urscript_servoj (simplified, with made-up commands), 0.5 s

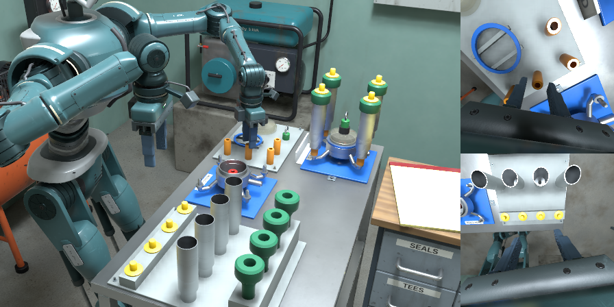R joints 111 78 -85 117 -74 110 -137, 347 -354 273, 1 1 -100, -2 -100 -1, 62. L joints 95 31 -109 95 93 -74 94, 473 127 61, 0 0 -100, 52 -85 0, 38. Torso joints 450. Base. Camera 650 -1209 783, -15 86 -49, 98 18 2
right: servoj([1.9404, 1.3649, -1.4774, 2.0457, -1.2829, 1.9264, -2.3863])
right: rq_move(112)
left: servoj([1.6561, 0.5436, -1.9002, 1.6601, 1.6194, -1.2849, 1.6482])
left: rq_move(167)
set_torso([0.450])
set_base([0.000, 0.000, 0.0000])

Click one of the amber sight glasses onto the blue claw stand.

left: servoj([1.5973, 0.5315, -1.9183, 1.6350, 1.5711, -1.2395, 1.6512])
set_base([0.000, 0.000, -0.0001])
